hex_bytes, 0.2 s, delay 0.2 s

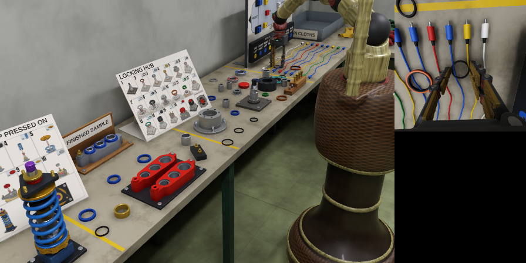R 447 778 2234, -1 100 -1, -81 0 58, 46. Base. Camera 799, -2 48 88, 100 5 0

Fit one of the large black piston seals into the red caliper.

800806805800800800DC6800800800
